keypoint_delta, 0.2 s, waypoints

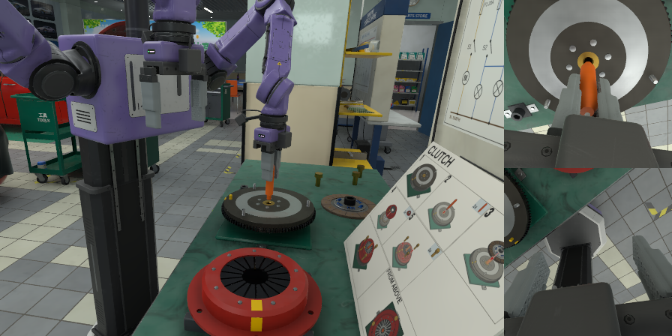R -129 92 569, 0 100 0, -58 0 -81, 94. L 56 262 772, 0 100 0, -59 0 -81, 19. Base. Camera 401, 1 30 95, 100 -4 0

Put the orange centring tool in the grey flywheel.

R500500500 L501506500510500513488500484 B500500500
